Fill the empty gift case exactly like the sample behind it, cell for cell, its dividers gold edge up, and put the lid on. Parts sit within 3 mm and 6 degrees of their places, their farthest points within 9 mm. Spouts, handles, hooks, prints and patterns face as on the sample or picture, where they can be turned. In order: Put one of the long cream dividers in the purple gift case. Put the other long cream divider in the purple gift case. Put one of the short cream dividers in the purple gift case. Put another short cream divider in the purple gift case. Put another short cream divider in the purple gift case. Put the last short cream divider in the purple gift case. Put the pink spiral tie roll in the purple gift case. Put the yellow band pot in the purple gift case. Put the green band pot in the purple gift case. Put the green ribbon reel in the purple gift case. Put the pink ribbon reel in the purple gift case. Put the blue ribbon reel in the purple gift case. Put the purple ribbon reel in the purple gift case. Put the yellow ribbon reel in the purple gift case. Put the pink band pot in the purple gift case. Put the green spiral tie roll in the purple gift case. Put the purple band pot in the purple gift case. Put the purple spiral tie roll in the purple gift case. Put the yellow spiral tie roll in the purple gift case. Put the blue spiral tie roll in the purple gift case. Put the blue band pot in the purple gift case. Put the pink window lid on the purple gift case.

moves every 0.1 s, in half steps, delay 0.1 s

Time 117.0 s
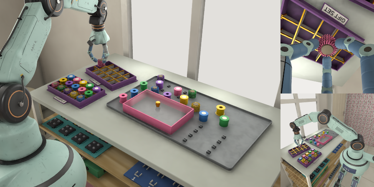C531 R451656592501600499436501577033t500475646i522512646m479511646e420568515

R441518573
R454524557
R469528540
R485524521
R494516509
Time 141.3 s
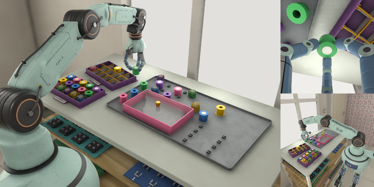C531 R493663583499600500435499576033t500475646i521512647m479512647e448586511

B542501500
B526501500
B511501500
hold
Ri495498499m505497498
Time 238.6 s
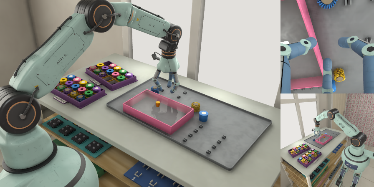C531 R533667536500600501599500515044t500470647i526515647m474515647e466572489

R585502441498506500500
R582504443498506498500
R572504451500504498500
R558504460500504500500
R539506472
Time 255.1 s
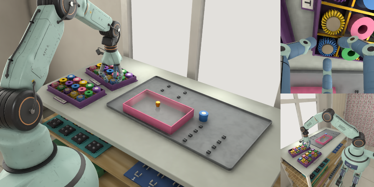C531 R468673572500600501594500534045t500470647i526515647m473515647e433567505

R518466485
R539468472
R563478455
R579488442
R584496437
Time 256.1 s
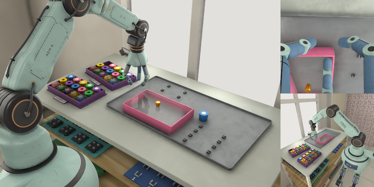C531 R500665548499600501594500534044t500470646i526515646m474515647e448561493

R586500437
R586500437
R588502436
R586500437
R584500437
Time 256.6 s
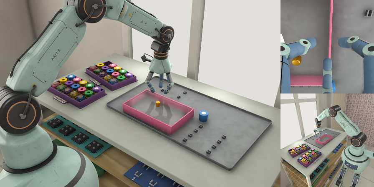C531 R524665530499600501594500534044t500470646i526515646m474515647e462564485

R586502437
R588502436
R586502437
R586504435
R579506440
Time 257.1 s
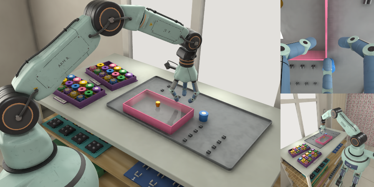C531 R547665513499600501594501534044t500470646i526515646m474515647e476572477

R564508451498498498500
R549508464
R529510480
R515508489
R505504497
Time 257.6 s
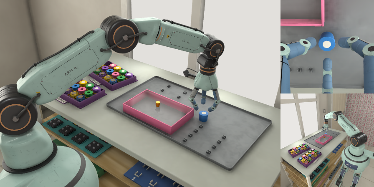C531 R564668501500600500594500535044t500470646i526515646m474515647e486582471

hold
R500500500
hold
R500502500
R500508500
R498518500
R498526500
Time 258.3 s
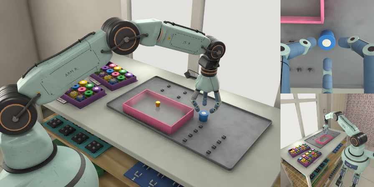C531 R564669501500600500594500535044t500470646i526515646m474515647e487583471

R500526500
R500520500
R500512500
hold
hold
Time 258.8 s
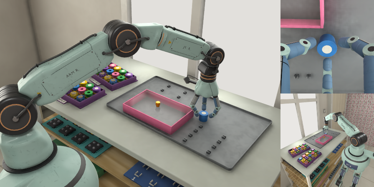C531 R564674501500600500594500535044t500470646i526515646m474515647e487585471

hold
Rt500504500i496498500m505497500
hold
Rt500504500i496498500
Rt500504500i496498500m505497499
Rt500504500i496498500m505497500
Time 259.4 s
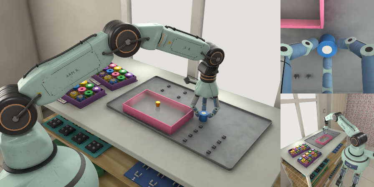C531 R564674501500600500594500535034t500474646i522513646m479512647e488585471

Rt500500501i500499500m501499500
Rt500503499i496497498m504497498
hold
R500496500t500505498i495497498m505497498
R500484500
R497466503500498500500i495498499
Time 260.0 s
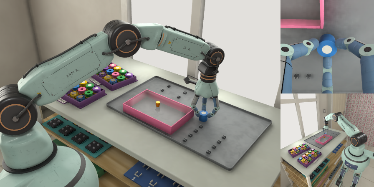C531 R564674501500600500594500535032t500475647i521512646m480512647e487585471

R494444507500490500500
R485432521500480500500
R470434544500472500500
R454450568500466500500
R445472582500464500500
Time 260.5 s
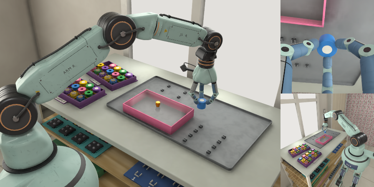C531 R561660506500600500588500547032t500475647i521512647m480512647e483578473

R439488591500464500500
R439498589500464500500
R439500589500464500500
R439500589502466502500
R439500591502464502500
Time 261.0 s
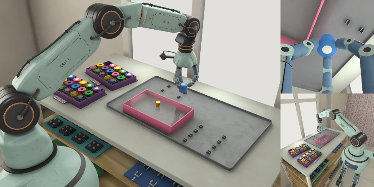C531 R544656530501600500567500574032t500475647i521512647m480512647e473575484

R439500591500464500500
R437500590500464500500
R436502592502462500500
R439508591502464500500
R440512587500466500500
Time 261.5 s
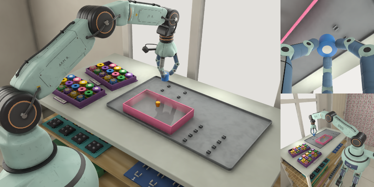C531 R527656555500600500537500593032t500475647i521512647m480512647e465580496

R443516582500466500500
R455522566502472500500
R469526546502480500500
R484524525500490500500
R493518511500496500500
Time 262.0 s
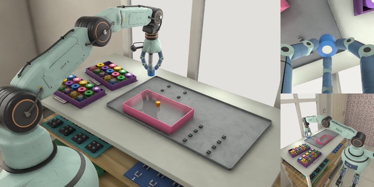C531 R514661574500600500511500599032t500475647i521512647m480512647e461592506

R500508502
R500502498502500500500
hold
R500500500
B502500500
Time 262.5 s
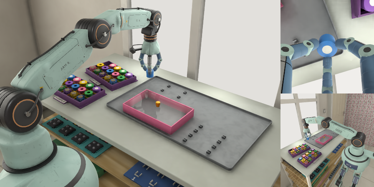C531 R513664575500600500509500600032t500475647i521512647m480512647e460593507

B511500500
B523500501
B535500501
B545501501
B553501501
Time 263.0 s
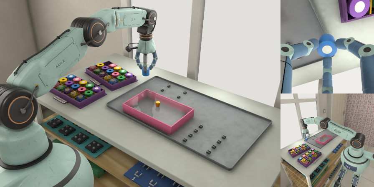C531 R504664583500600501509499600032t500475647i521512647m480512647e449593516

B559501501
B563501501
B563500501
B563500502
B561501502
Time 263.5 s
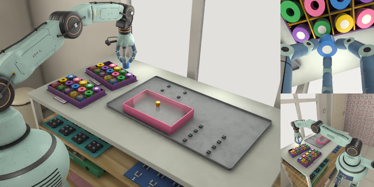C531 R478663605500600500508500600032t500475647i521512647m480512647e423593538

Ri495496498m505496498 B555501501
B547501501
B538500501
B528500501
B516500500
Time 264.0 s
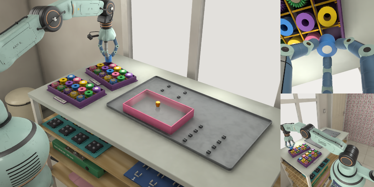C531 R457664622500600500508500600032t500475647i521512647m480512647e406593552

hold
hold
hold
hold
hold
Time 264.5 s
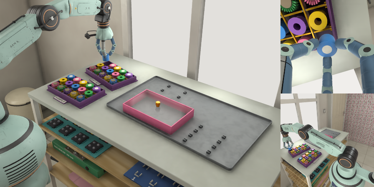C531 R455664624500600500508500600032t500475647i521512647m480512647e403593554

hold
hold
R504504499
R507510497
R511520496
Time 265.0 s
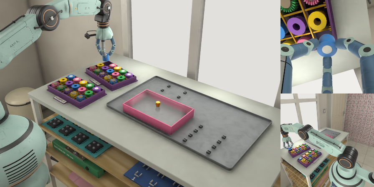C531 R455664624500600500508500600032t500475647i521512647m480512647e403594554

R511528496498500500500
R507534497
R502534500
R500524500
R500514500
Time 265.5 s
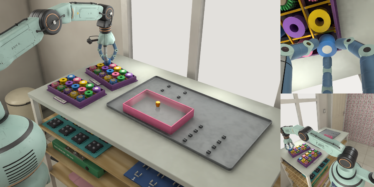C531 R457671623500600499508501600032t500475647i521512647m480512647e405598555

R500508500
R500504500
hold
R500500500
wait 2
Rt500502499i497499499m502498499
Rt500501500i499500500m501500500
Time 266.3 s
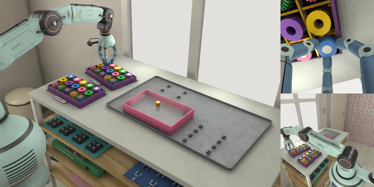C531 R457674623500600500508500600032t500475647i521512647m480512647e405599555

Rt500498500i502501500m498501500
Rt500496500i504502500m496502500
Rt500495500i504502500m496502500
Rt500497500m496503500
Rm497502500
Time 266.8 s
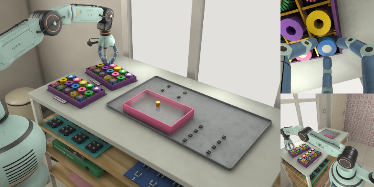C531 R457674623500600500508500600040t500471647i524514647m477514647e405599555

hold
R500496500
R500486500
R503470495500504500500
R507452487500508500500
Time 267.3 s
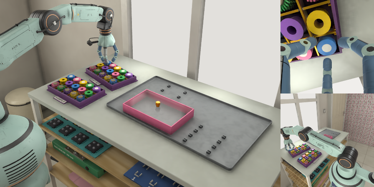C531 R457672623500600499508500600044t500470647i526515647m474515647e405598555

R518448467500514500500
R533458442500520500500
R544474422500524500500
R550486413500526500500
R551496409500526500500
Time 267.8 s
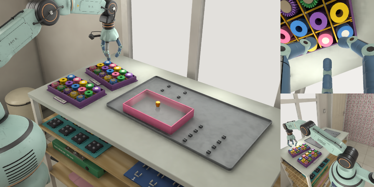C531 R464661611500600500523500597044t500470647i526515647m474515647e406584548

R551500409500528500500
R551500409498528500500
R551498407498526500500
R551500407500526500500
R551500407500528500500
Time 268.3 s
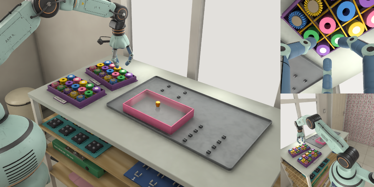C531 R478661586500600500547500588044t500470647i526515647m474516647e411574536

R551500407498528500500
R551500409498526500500
R551500407500526500500
R549500408500526500500
R551500409500526500500
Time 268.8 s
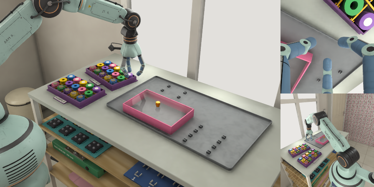C531 R493661558500600500570499572044t500470647i526515647m474516647e420570521

R551500409500526500500
R551502407498528500500
R551500407498528500500
R551500409500526500500
R551500407500526500500
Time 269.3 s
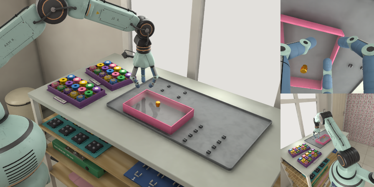C531 R506661535500600500584500554044t500470647i526515647m474516647e427572511

R545500418500524500500
R538500429498520500500
R529502445498514500500
R518500465500508500500
R510500484
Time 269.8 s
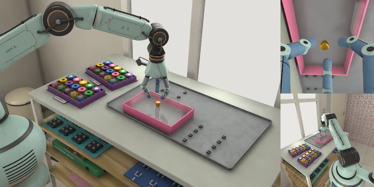C531 R517661514500600500594500535044t500470647i526515647m474516647e435578500

hold
R500500500
hold
R500500500
R500504500t500506500i495497500m505497500
R500512500
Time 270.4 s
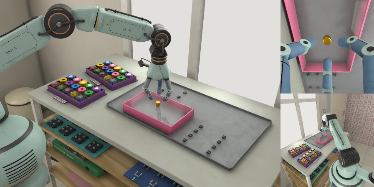C531 R519661512500600500594500534044t500470647i526515647m474516647e435579499

R498524502t500501499i498499499m502499499
R498536502t500504499i494497498m506496498
R500534500t500501500i499499500m502499500
R500526500
R500516500
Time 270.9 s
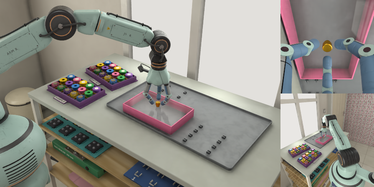C531 R518667512500600500594500534030t500476646i519511646m480512646e436581499

hold
hold
hold
Rt500505500i495498500m505497500
hold
Rt500505500i495497500m505497500
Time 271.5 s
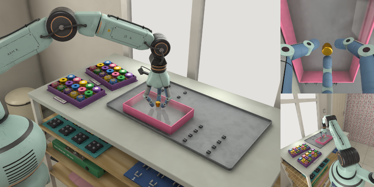C531 R518669512500600500594500534030t500477647i520511647m480512647e437582499

Rt500505500i495497500m505497500
Rt500505500i495497500m505497500
Rt500505500i495497500m505497500
Rt500501500i498498499m502498499
Rt500510494i486492491m514492491
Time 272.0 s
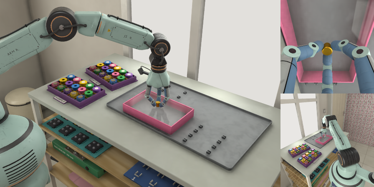C531 R518669512500600500594500534016t500484647i514508648m487508648e437582499

Rt500520488i475485481m525485481
Rt500526484i468482474m531482474
R498494500i470483475
R498484500m530483476
R497470503t500524485
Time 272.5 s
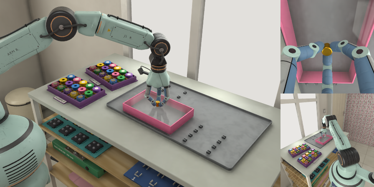C531 R518669512500600500594500534012t500486646i512507646m488507646e437582499

R493452511500502500500i470482476
R481448531
R465456556500504500500
R452470575500506500500
R446486584500506500500
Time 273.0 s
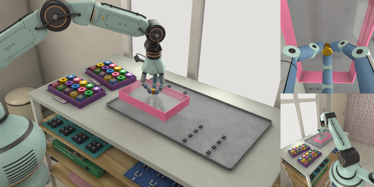C531 R511657523500600500595500531012t500486646i512507646m488507646e430572505

R444496588500504500500
R441498589500504500500
R442498587500506502500
R444498588500506502500
R444500586500504500500
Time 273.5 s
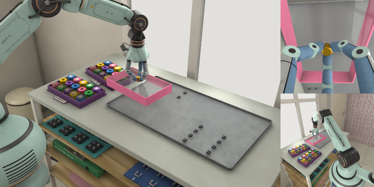C531 R497657545500600500596500527012t500486646i512507646m488507646e421567515

R444500586502504500500
R444498588502506500500
R443500590500506502500
R444500588500504502500
R442500587502504500500
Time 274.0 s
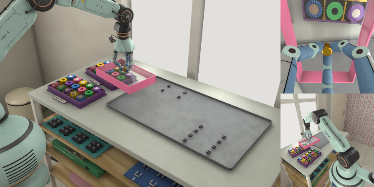C531 R480657571500600499597500522012t500486646i512507646m488507646e411565529

R442498587502506500500
R444500584500506500500
R450502579500504500500
R456502568502504500500
R467504548
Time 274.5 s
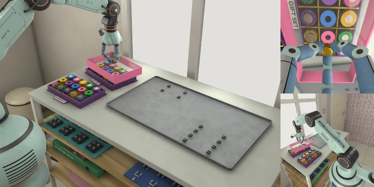C531 R467657591501600500598500518012t500486646i512507646m488507646e405568537

R479504530
R490504516
hold
hold
hold
R500504500
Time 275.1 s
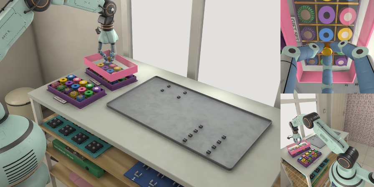C531 R463658597500600500599500517012t500486646i512507646m488507646e402570541

R498508500
R498516498500498500500
R500520498
R500518498i471482476m529482476
R500514500
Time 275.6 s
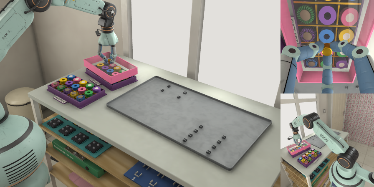C531 R462661597500600501598500518012t500486646i512507646m488507646e403570541

R500512500
R500512500
R500514500
R500516500
R500514500
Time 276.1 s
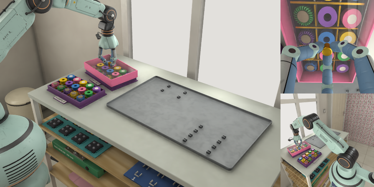C531 R463665597500600501598500518012t500486646i512507646m488507646e403572542

R500512500
R500512500
R500510500
R500508500
R498508500
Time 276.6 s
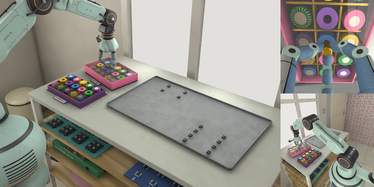C531 R463669597500600501598500518012t500486646i512507646m488507646e404573542

hold
R500502500
hold
R500500500
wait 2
Rt500513493i484490490m516490490
Rt500501500i499500500m501500500
Rt500498500i502501500m498501500
Rt500496500i503502500m497502500
Rt500490500i509505500m490505500
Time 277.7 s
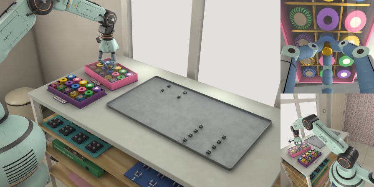C531 R462669597500600501598500518016t500484646i513508647m487508647e404573543

Rt500485500i514508500m485508500
Rt500490500i511506500m489506500
Ri506503500m495503500
hold
hold
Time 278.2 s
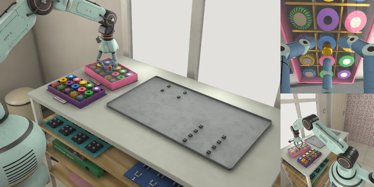C531 R462670597500600501598500518045t500470646i526515647m474515647e404573543

R500494500
R500486500
R500468498
R500446498
R493426492
R482414482
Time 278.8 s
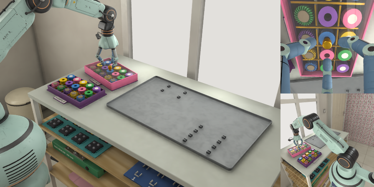C531 R462663597500600501598500518045t500470646i526515647m474515647e403571541

R467418464
R451436446
R444458438
R447474443
R459486456498500502500
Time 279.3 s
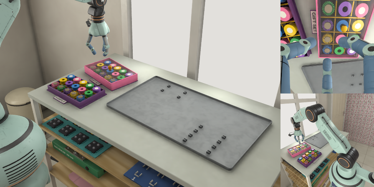C531 R452644586501600501598499518045t500470646i526515647m474515647e391553531

R472494471
R485496484
hold
hold
hold
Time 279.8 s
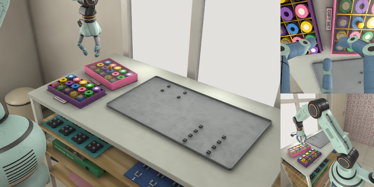C531 R445642578500600500598500518045t500470646i526515647m474515647e385547526

hold
hold
hold
hold
hold
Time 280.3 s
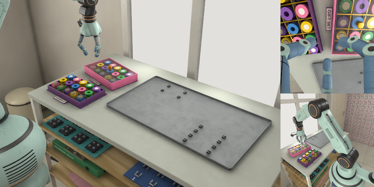C531 R445642579500600500598500518045t500470646i526515647m474515647e385547526

hold
hold
hold
